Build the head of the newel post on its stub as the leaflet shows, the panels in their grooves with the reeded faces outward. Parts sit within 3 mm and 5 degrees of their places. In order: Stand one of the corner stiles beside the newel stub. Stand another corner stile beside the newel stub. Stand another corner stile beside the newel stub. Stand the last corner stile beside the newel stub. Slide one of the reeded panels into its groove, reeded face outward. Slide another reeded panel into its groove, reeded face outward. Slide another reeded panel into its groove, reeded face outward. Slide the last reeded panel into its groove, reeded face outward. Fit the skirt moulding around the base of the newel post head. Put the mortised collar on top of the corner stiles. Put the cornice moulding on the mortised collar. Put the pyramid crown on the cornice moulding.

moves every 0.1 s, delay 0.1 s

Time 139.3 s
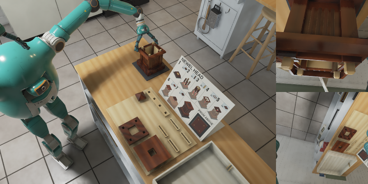C553 R369658412522597486558499582126t500425646i512574647m488574647e329636360 L514760542531579446585502552126t500573645i512420643m488397628e429688553

L499500500496500498500
L499500501493499497500
L500501502492499497500
L500500502493500497500
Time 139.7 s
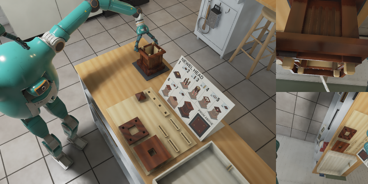C553 R369658412522597486558499582126t500425646i512574647m488574647e329636360 L514760542533575443585503552126t500573645i512420643m488397628e429689554

L500500501496500497500
L500500500499499499500
L500500499504499503500
L500499498508500505500
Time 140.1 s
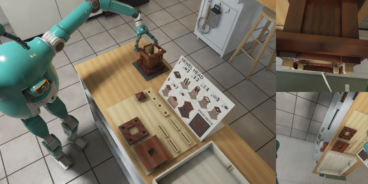C553 R369658412522597486558499582126t500425646i512574647m488574647e329636360 L514760543536570438585503553126t500573645i512420643m488397628e429690554

L501499498510500505500
L501499499509499505500
L501499499506499503500
L500500500502500501500
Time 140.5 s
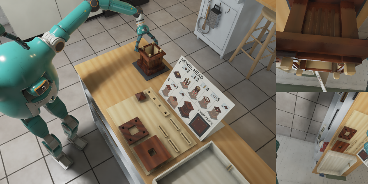C553 R369658412522597486558499582126t500425646i512574647m488574647e329636360 L514760542530580448584503554126t500573645i512420643m488397628e429688553

hold
hold
hold
hold
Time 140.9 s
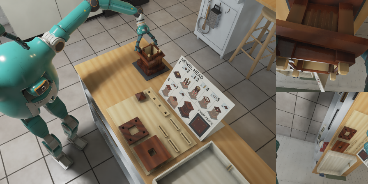C553 R369658412522597486558499582126t500425646i512574647m488574647e329636360 L514760542530581450584502554126t500567647i512429647m488397628e429687553

L501501500t500491502i499513504
L502501501i499513504
L502501501i499514504
L502500501i499514504
